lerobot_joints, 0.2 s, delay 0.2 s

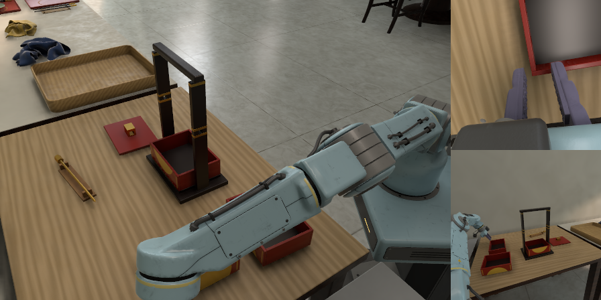R joints -51 69 -33 42 -25 90 66, 645 383 84, 25 -41 -88, -83 -56 2, 26. Torso joints 480. Base. Camera 511 754 676, 3 -79 -61, -100 -4 0
{"j1.pos": -50.7, "j2.pos": 69.2, "j3.pos": -32.7, "j4.pos": 41.8, "j5.pos": -24.8, "j6.pos": 89.9, "j7.pos": 66.0, "grip.pos": 36, "t1.pos": 479.8, "forward.pos": 0.0, "left.pos": 0.0, "turn_left.pos": 0.0}

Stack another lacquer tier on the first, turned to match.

{"j1.pos": -50.4, "j2.pos": 70.1, "j3.pos": -32.9, "j4.pos": 40.5, "j5.pos": -24.8, "j6.pos": 90.4, "j7.pos": 66.8, "grip.pos": 36, "t1.pos": 479.8, "forward.pos": 0.0, "left.pos": 0.0, "turn_left.pos": 0.0}
